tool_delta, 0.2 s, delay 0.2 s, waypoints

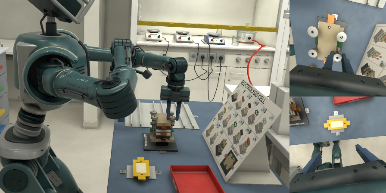R -62 402 1148, -1 100 -1, 16 0 -99, 110. L 138 494 1385, -1 100 2, 100 1 -1, 24. Base. Camera 619, 2 29 96, 100 -5 0

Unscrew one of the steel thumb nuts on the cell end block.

R501501501501501500500 L495503500500498395476 B500500500
